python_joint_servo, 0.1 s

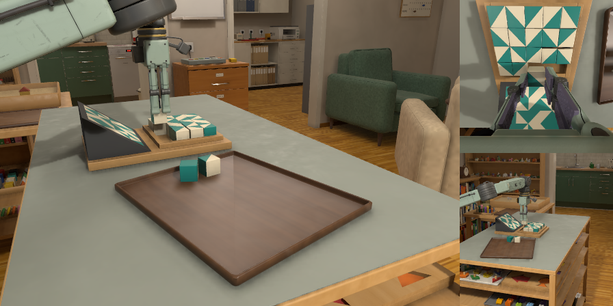R joints 12 110 -87 90 -70 92 79, 666 309 102, 0 0 -100, 0 -100 0, 31. Torso joints 578. Base. Camera 472 -538 272, 38 86 -33, 91 -41 -2
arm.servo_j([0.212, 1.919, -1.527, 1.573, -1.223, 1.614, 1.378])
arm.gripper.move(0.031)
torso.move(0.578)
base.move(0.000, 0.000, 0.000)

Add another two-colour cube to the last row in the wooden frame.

arm.servo_j([0.212, 1.915, -1.530, 1.577, -1.226, 1.610, 1.379])
arm.gripper.move(0.028)
